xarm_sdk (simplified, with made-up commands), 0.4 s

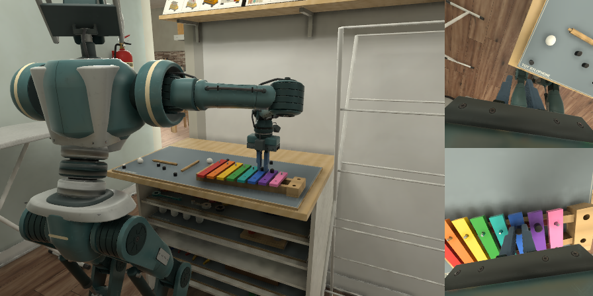R 352 -433 65, -1 1 -100, -18 -98 -1, 14. L 318 202 129, 0 0 -100, 0 -100 0, 28. Base. Camera -698 -621 460, 91 30 -29, 30 -95 -2
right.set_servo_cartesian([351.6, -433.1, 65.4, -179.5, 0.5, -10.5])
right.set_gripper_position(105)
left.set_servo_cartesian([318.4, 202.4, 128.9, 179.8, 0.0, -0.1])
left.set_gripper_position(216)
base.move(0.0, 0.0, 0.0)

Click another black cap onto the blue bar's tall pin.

right.set_servo_cartesian([351.5, -433.2, 66.4, -179.5, 0.6, -10.5])
right.set_gripper_position(182)
left.set_servo_cartesian([318.3, 202.2, 128.6, 179.8, 0.0, -0.1])
base.move(-0.1, 0.1, 0.0)
